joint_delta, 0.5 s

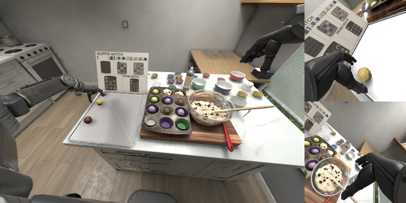R joints 157 59 -126 108 102 -76 43, 477 -276 1292, 0 0 -100, 100 0 0, 81, tips 13 -10 103, 18 89 104, 3 90 105, -11 90 102, -24 88 86. L joints 87 62 -101 62 121 -47 -43, 603 439 970, 0 0 -100, -86 51 0, 72, tips 12 3 105, 20 -81 105, 5 -81 106, -8 -34 56, -18 -32 50. Torso joints 765. Base. Camera 135 9 1438, 71 7 -70, 11 -99 0

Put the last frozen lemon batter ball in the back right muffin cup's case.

R499501499501499501501500 L492498497501502511498498t500497500i500503500m500502500r500500500l500500500 T501 B500500500
